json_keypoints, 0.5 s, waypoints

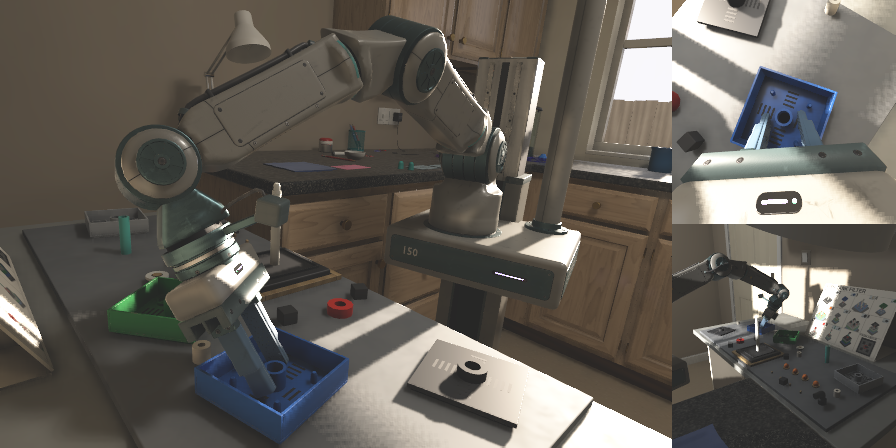R 682 5 37, -21 45 -87, 90 43 0, 38. Camera 965 258 295, -81 -53 -26, -56 83 7
{"arm": {"points": [707.6, -49.5, 141.0, 655.7, -7.6, 37.1, 708.1, 17.4, 37.3]}}

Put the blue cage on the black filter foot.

{"arm": {"points": [707.8, -49.1, 147.5, 667.2, -2.0, 43.5, 697.2, 12.3, 43.6]}}
